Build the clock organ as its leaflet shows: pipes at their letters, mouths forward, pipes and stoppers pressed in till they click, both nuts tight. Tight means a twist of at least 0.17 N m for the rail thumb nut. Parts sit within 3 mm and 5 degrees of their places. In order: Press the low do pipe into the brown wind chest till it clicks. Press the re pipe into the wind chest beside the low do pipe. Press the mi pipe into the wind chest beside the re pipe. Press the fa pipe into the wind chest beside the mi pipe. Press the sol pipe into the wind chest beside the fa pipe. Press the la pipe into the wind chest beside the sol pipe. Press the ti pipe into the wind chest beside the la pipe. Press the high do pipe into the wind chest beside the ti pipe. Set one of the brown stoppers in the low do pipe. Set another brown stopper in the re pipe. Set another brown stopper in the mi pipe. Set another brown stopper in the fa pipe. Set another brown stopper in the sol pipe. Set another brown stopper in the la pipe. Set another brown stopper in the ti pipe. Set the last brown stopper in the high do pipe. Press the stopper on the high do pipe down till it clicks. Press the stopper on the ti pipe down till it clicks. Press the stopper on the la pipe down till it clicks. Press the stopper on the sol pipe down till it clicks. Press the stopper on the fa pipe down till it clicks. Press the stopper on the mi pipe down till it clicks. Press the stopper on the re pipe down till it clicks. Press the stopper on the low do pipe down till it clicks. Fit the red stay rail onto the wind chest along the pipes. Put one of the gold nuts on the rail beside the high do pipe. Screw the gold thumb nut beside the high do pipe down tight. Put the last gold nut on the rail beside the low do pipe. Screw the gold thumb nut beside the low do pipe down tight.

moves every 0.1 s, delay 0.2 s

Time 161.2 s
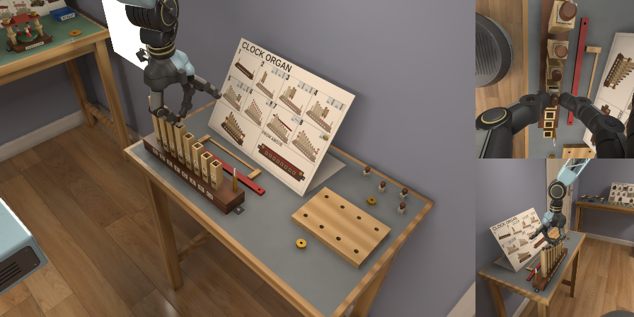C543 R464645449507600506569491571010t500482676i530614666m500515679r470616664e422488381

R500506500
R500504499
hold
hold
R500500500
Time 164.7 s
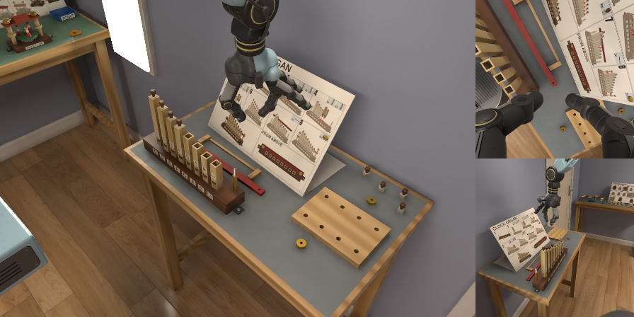C543 R516634435505599513598493517031t500472676i530625657m500526678r470625657e440494373

R542511488504518500500
R543511488504518499500
R543511488503518499500
R545512488503518499500e523517499
R547513488504518498500
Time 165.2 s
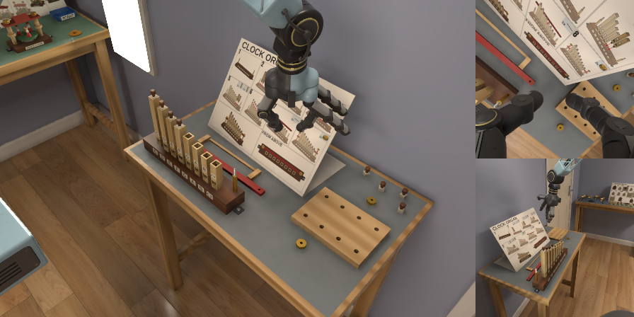C543 R538640429509598517598493484031t500472676i530625657m500526678r470625657e451502374

R549514486504517498500
R549515486504516498500
R550517486503515498500
R550521486502513498500
R548525487
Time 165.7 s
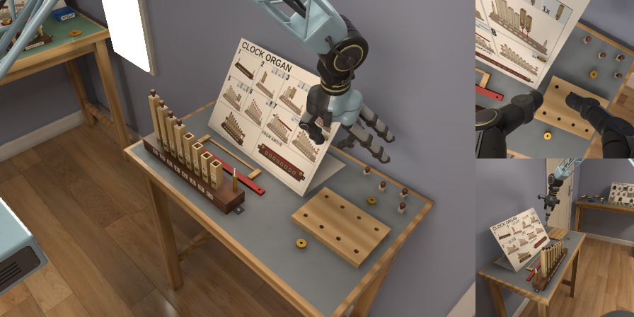C543 R564647422516597519589494455031t500472676i530625657m500526678r470625657e465514374

R546528489501502499500
R544531488
R543534488
R541536489
R540536490
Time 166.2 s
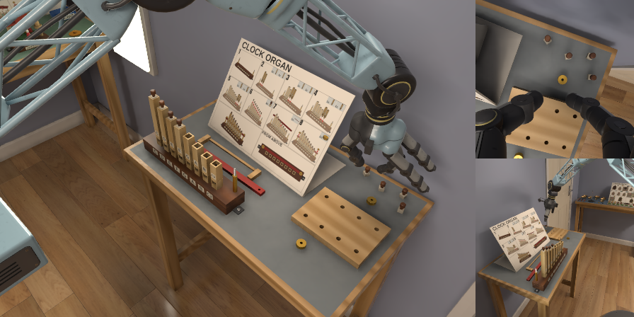C543 R588662415518597519586494449031t500472676i530625657m500526678r470625657e482535373

R538535490
R535532491
R528526493
R521519495
R511510497
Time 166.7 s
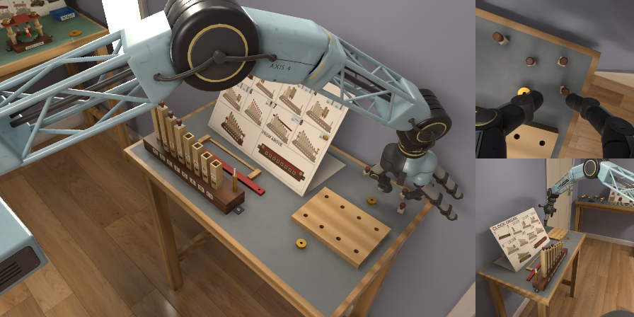C543 R607679410518597519586494449031t500472676i530625657m500526678r470625657e494561371

R504503499
hold
hold
R499506500t500501500m500499500
R498511499t500504500m500495500
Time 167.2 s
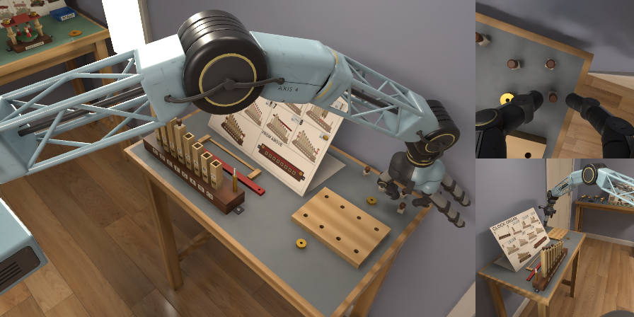C543 R610681410519596519586494449031t500472676i530625657m500526678r470625657e496566371

R498512499
R500509500t500504500m500495500
Rt500504500m500495500
Rt500504500m500495500
Rt500504500m500495500
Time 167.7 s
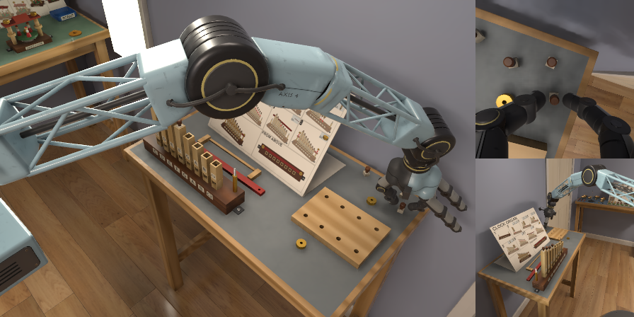C543 R610686409519596519586494449021t500476676i530625657m500520678r470625657e497568371

R499500500t500504500m500495500
Rt500504500m500496500
R500499500t500504500
R500490500t500501500i500498501m500497499r500499501
R499481500i500495504r500495504
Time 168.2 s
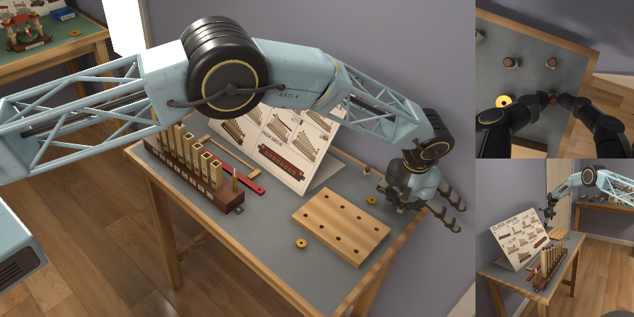C543 R609686409519596519586494449011t500481676i530625657m500515679r470625657e497568371

R492469502i500494505r500494505
R483463504t500502499m500496498r500494505
R472459507i500496504m500496499r500495504
R465459508
R462459509
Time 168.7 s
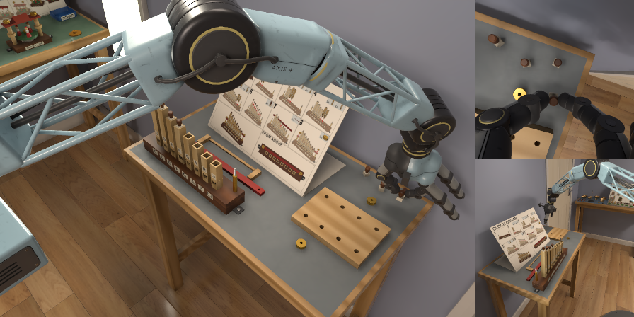C543 R603671411519596519586493449011t500480676i530619662m500514678r470618662e491552371

R461460509i500501499
R460461509499497501500
R459462509499493501500
R457465511500488501500
R455470511500485501500
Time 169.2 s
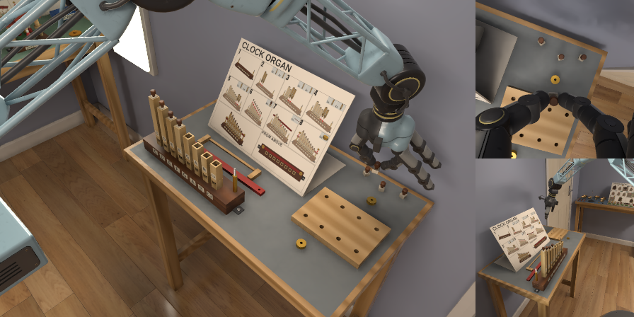C543 R583651416519596520588492453011t500481676i530617664m500514678r470616664e475525372

R454475510500483501500
R453480512500481501500
R453484511500480501500
R454488511500480502500
R456490510500481502500
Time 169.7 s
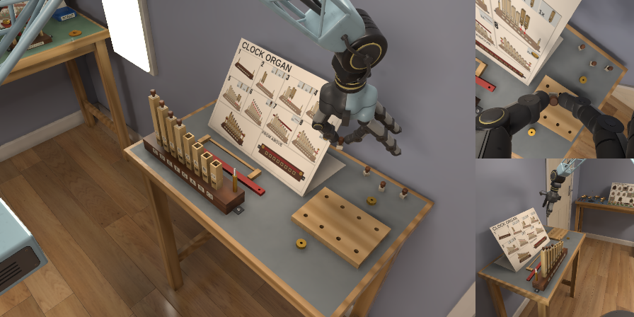C543 R558638422513596525598492482011t500481676i530616664m500514678r470616664e462508366

R457492511500481501500
R457492511500481501500
R457491510500481501500
R458492510500481501500e487488489
R458492510500481501500
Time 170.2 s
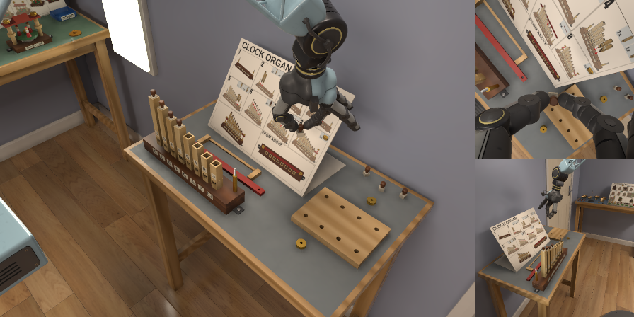C543 R535634427503596527599492515011t500481676i530616664m500514678r470616664e453500361

R457493511500481501500
R455494511500481501500
R453497512500481501500
R452502512500481501500
R450508512500481501500
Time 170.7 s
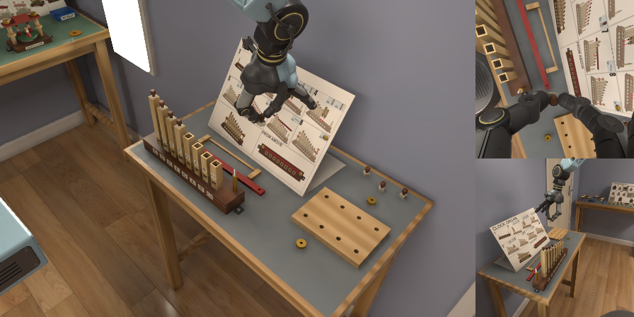C543 R512631433494596526588492548011t500481676i530616664m500514678r470616664e445494358

R449513512500482501500
R449518512500485501500
R451522512500488501500
R454523511500493501500
R458522510
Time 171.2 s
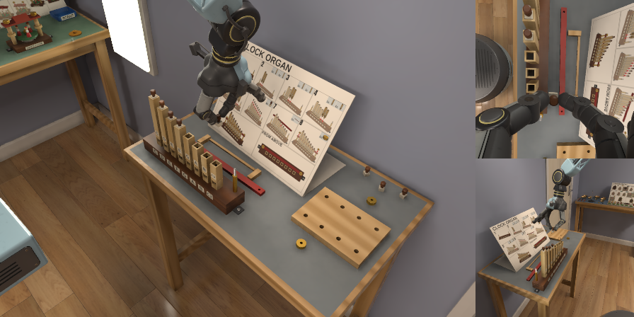C543 R486638439486596523570493571011t500481676i530616664m500514678r470616664e441492360

R465518508
R474513505500500500500
R487507503
R496502501
hold
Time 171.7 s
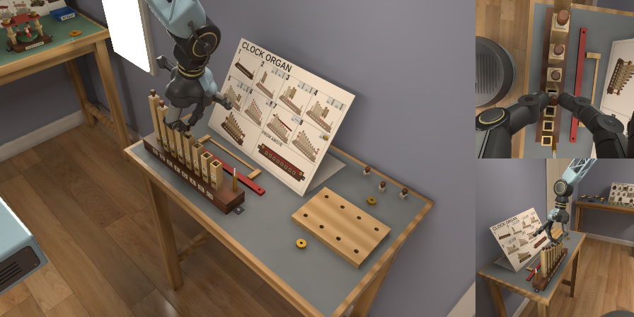C543 R470647443486596522568493573011t500481676i530616664m500514678r470616664e440492365

hold
R502501499500501500500
R503502499500503499500
R502503500
R500503500
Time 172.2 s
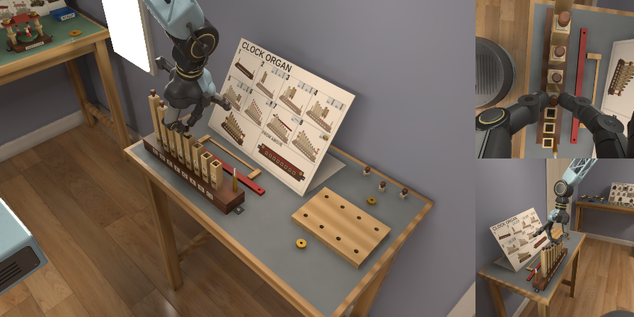C543 R471647442487596523570493571011t500481676i530616664m500514678r470616664e440492365

R500504500
R500505500
R500507500
R500507500
hold
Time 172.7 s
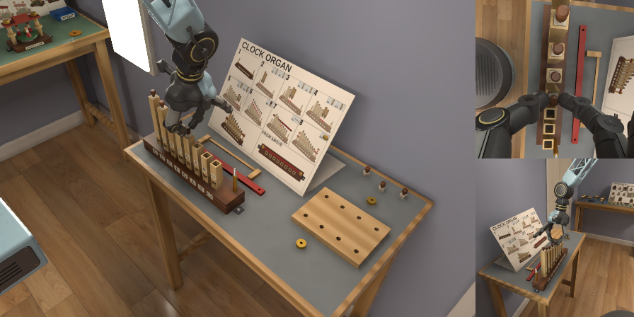C543 R471650443487596523570493571011t500481676i530616664m500514678r470616664e441493366

hold
hold
R500500500
Ri500502498m500497499
Rt500501500i500501499m500499500
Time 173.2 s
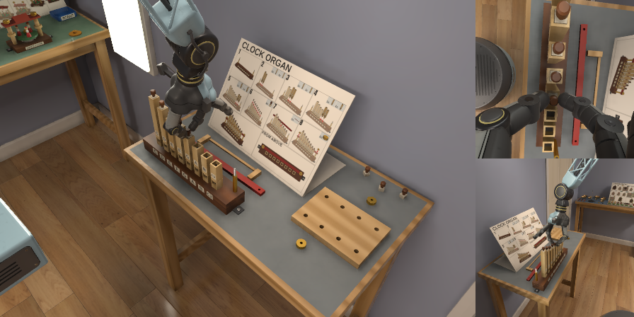C543 R471651443487596523570493571011t500481676i530616664m500514678r470616664e442494366

Rt500499500i500501500m500501500
hold
Rt500499500m500501500
Rt500498500i500501499m500501500
Rt500496500m500503500
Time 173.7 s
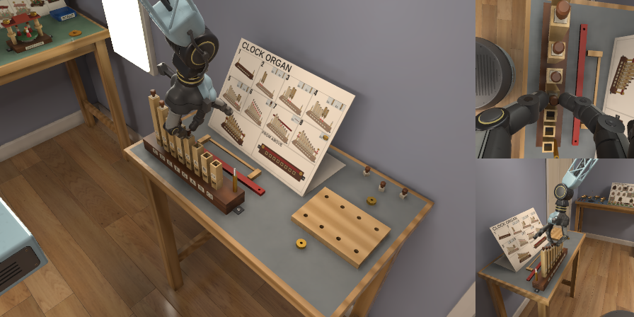C543 R471651443487596523570493571013t500480676i530616665m500516679r470616664e442494366

Rt500493500i500502498m500508500r500503498
Rt500493500i500506495m500509500r500505496
Rt500495500i500507494r500506495
Rt500498500i500506495r500505496
Ri500504497r500504497
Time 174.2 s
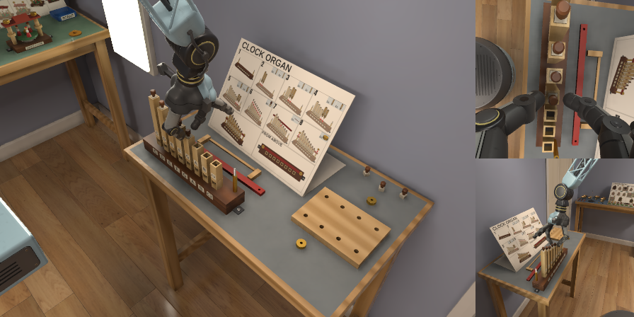C543 R471651443487596523570493571029t500472676i530620660m500524679r470621660e442494366

hold
Rm500500499
R500497500
R500487500
R503475499500501500500
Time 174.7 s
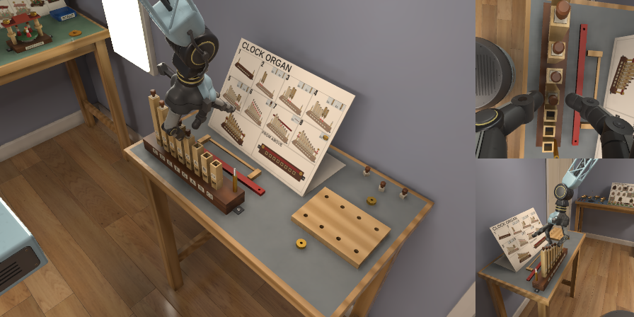C543 R471650443487596523570493571030t500472676i530625657m500525678r470625657e442494366

R516467498500503500500
R532466497500506500500
R543468496500509501500
R547470495500512501500
R550472495500514500500
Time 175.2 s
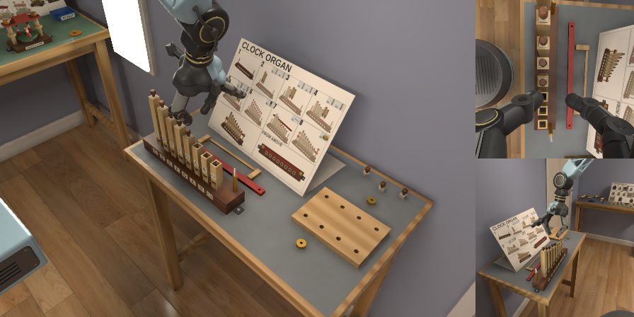C543 R482635441489596524576493565030t500472676i530624657m500525678r470624657e436489361

R551476495500514500500
R553482495500515500500
R554488494500516500500e516509501
R555493494500517499500e519511503
R556499494499518499500e521514505
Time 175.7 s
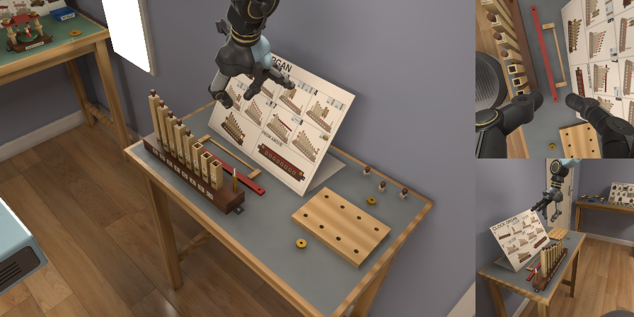C543 R509624439494596526590494543030t500472676i530624657m500525678r470624657e440491361

R556503495500519499500e522516508
R556506495500519499500
R556506494500519499500
R556506494500519499500
R556506495500519499500
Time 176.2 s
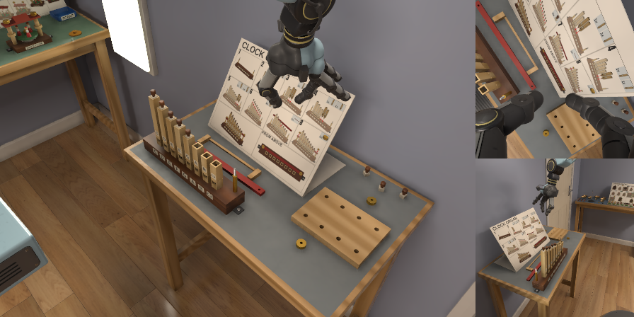C543 R538625435503597526599494511030t500472676i530624657m500525678r470624657e452500365

R555507495500519499500
R555507495500519499500
R556507495500519498500
R556506495500518498500
R556507496500518499500
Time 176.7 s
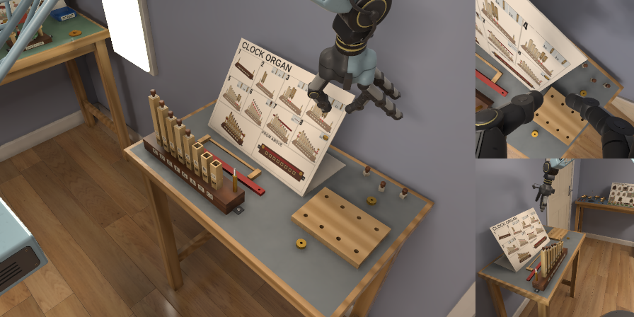C543 R568628432511597523597494477030t500472676i530624657m500525678r470625657e465513372

R555510495500518499500
R553517495500517499500
R546528496500516498500
R537539498500515498500
R524549499500514498500
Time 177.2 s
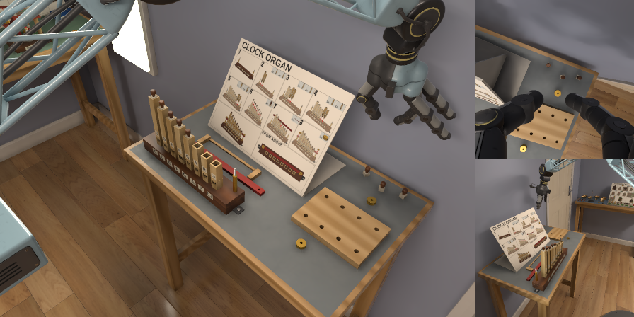C543 R595635429518597518585494448030t500472676i530624657m500525678r470625657e479535379

R512554500500513499500
R503557500500511499500
R500558500500509499500
R499556500
R499551500500502499500
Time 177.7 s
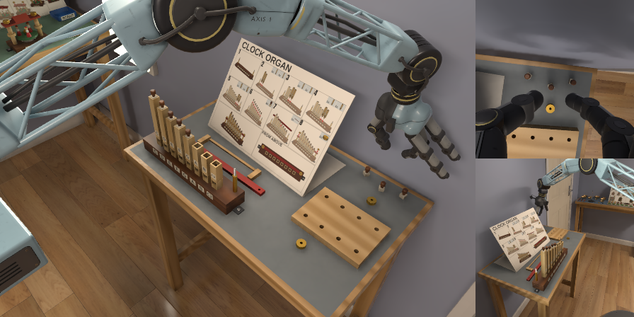C543 R602662429522597514572494431030t500472676i530624657m500525678r470625657e486552385

R499541500
R499529500
R500515500
hold
hold
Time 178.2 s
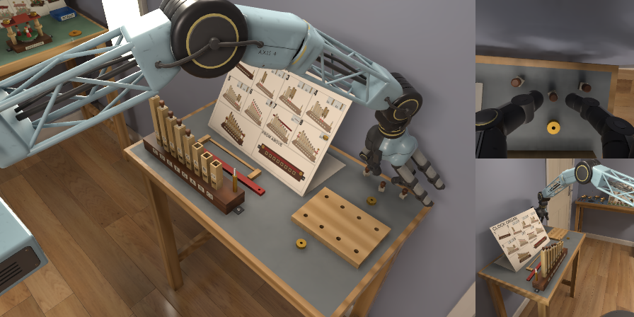C543 R602682429523596513571493430030t500472676i530624657m500525678r470624657e489562387

hold
hold
R499505500t500502500m500499500
R498511499t500506500m500496500
R498513499
R500510499t500506500m500496500
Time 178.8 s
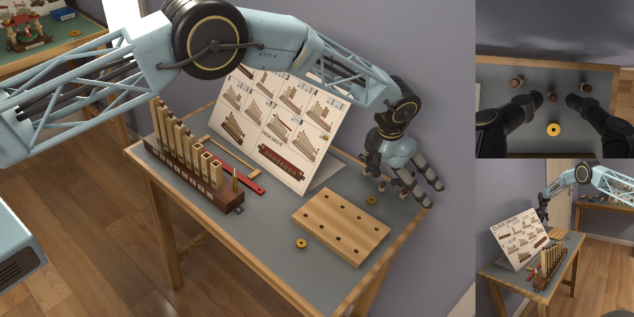C543 R602683429523596513571493430029t500473676i530624657m500525678r470625657e489563387

R500506500t500506500m500496500
Rt500506500m500496500
Rt500506500m500496500
Rt500505500m500496500
Rm500495500
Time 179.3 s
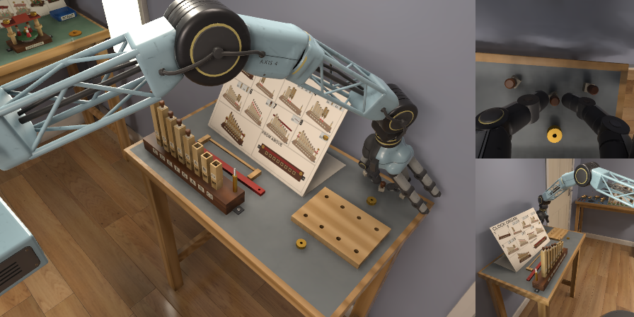C543 R602687429523596513571493430014t500481676i530624657m500519678r470625657e490565387

R500498500t500502499m500497499r500499501
R500490500i500498502r500497502
R500479500i500496503r500497503
R500465500i500496503r500497502
R500454500r500495504
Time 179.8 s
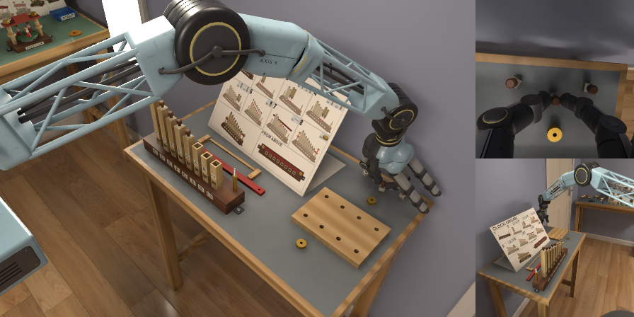C543 R602684429523596514571493430011t500483676i530624658m500517678r470622659e489562387

R500446500i500496503
R500443500
R500442500i500496503r500497502
R498442500500499500500e489471492
R489444500500497500500
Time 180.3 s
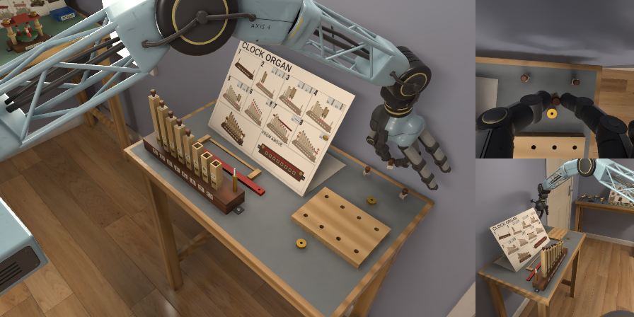C543 R602659429523596514571493430011t500483676i530617663m500518678r470617663e484547386

R479448500500494501500
R464460502500490501500
R454473503500488501500
R446486503500485501500
R443493503500484500500
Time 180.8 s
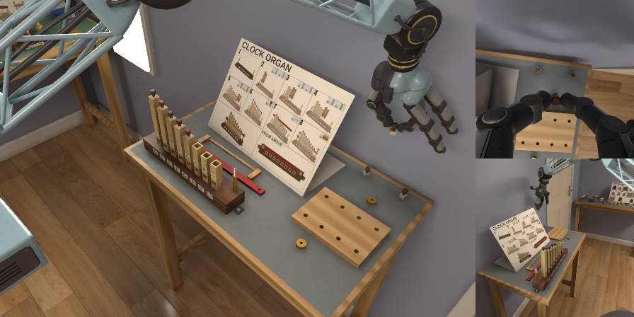C543 R591634429522596516578493437011t500483676i530616664m500518678r470615664e472526380

R442499502500483501500
R442499503500482501500
R442500503500481501500
R442500503499480501500
R443499502499480501500
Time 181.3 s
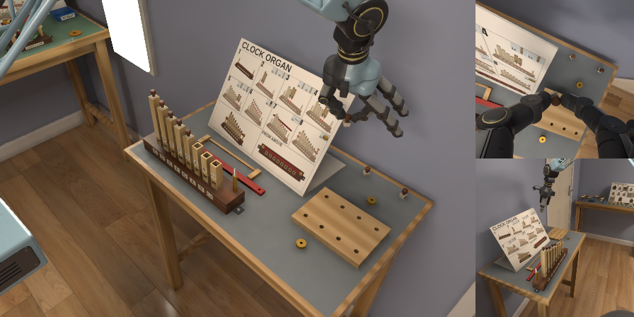C543 R561631431517596522593492463011t500483676i530616664m500518678r470615664e457507372

R443499503500481501500
R442500503500481502500
R443500503500481502500
R443502504500481501500
R443506503500483501500
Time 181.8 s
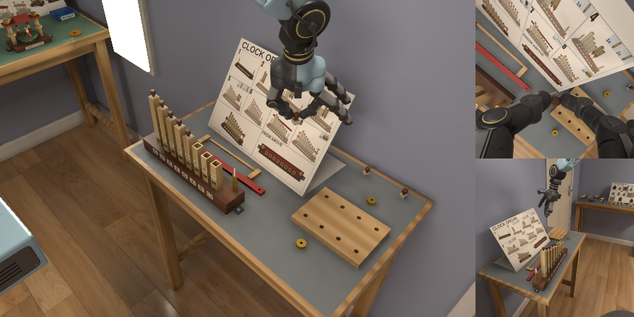C543 R531631432508596526600492497011t500483676i530616664m500518678r470615665e445495365

R444510503500484501500
R445515503500485502500
R447520503500487501500e495496495
R448524503500489501500
R451525503
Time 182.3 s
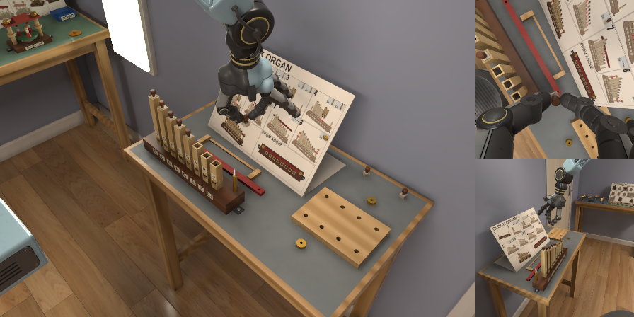C543 R501636434500596527596493527011t500483676i530616664m500518678r470615664e438490361

R455525503
R464521502
R474515501
R486508500
hold
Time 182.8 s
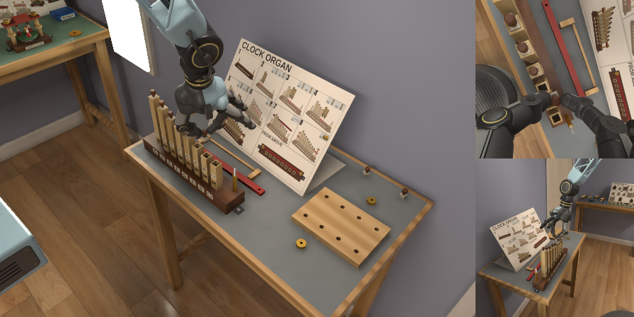C543 R479648436498596527594493534011t500483676i530616664m500518678r470615665e436490364

hold
hold
hold
R499503500500501498500
R499505500500502497500
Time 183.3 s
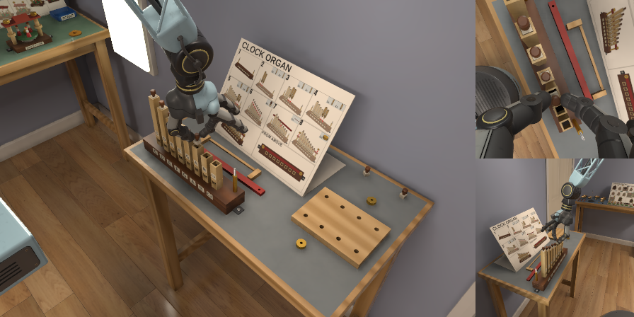C543 R477650436498596527594493533011t500483676i530616664m500518678r470615665e436490364

R499505500
R499503500
R500504500
R500506500
R500507500
